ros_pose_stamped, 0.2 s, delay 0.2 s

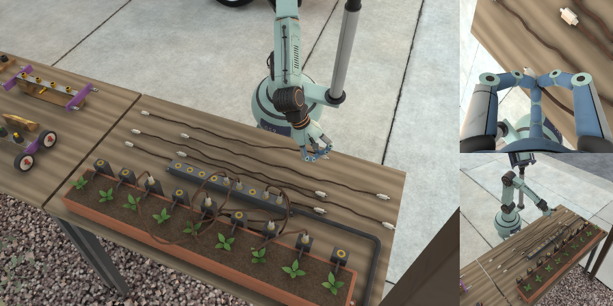R 326 255 927, -6 49 -87, 13 -86 -49, 6, tips 0 -11 130, 10 5 132, -10 5 132. Base. Camera 1166 354 1908, -57 -30 -77, -42 90 -3
pose: {position: {x: 0.3262, y: 0.2548, z: 0.9272}, orientation: {x: -0.964, y: -0.070, z: 0.011, w: 0.255}}
gripper: {position: 0.0060}
thumb: {thumb_x: 0.0000, thumb_y: -0.0109, thumb_z: 0.1297}
index: {index_x: 0.0097, index_y: 0.0050, index_z: 0.1323}
middle: {middle_x: -0.0101, middle_y: 0.0049, middle_z: 0.1323}
base: {forward: 0.0000, left: 0.0000, turn_left: 0.000}

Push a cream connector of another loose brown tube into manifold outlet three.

pose: {position: {x: 0.3706, y: 0.2205, z: 1.0137}, orientation: {x: -0.971, y: -0.203, z: -0.012, w: 0.122}}
gripper: {position: 0.0000}
thumb: {thumb_x: 0.0000, thumb_y: -0.0090, thumb_z: 0.1289}
index: {index_x: 0.0026, index_y: 0.0017, index_z: 0.1272}
middle: {middle_x: -0.0033, middle_y: 0.0023, middle_z: 0.1272}
